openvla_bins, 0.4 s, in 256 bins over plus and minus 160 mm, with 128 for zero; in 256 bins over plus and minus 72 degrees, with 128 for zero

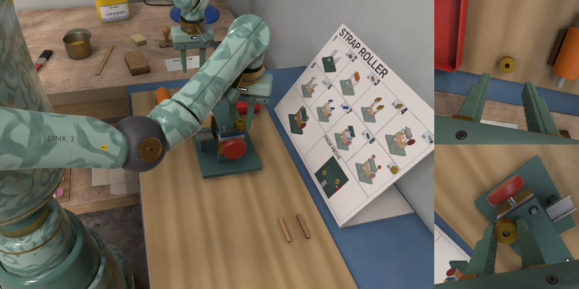R 53 -53 822, -3 71 70, -99 -13 9, 25. L -70 -227 1059, -3 71 70, -97 13 -18, 40. Base. Camera 686, 3 -71 -70

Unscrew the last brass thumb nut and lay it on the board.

128 128 128 130 63 64 37 128 128 128 128 128 128 93 128 128 128
